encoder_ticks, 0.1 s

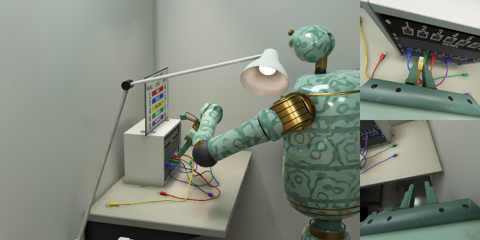R joints 43 103 -63 133 63 -24 -146, 406 -368 965, 63 29 -72, 42 -91 0, 26. L joints 63 18 -61 96 68 -129 -58, 578 116 947, 53 22 -82, 36 -93 -2, 13. Torso joints 326. Base. Camera -507 1544 1534, 59 -77 -24, -79 -61 0
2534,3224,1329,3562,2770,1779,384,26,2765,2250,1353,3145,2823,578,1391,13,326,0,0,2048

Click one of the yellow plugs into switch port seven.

2533,3224,1328,3562,2770,1781,382,26,2796,2154,1330,3032,2786,604,1395,0,326,0,0,2048
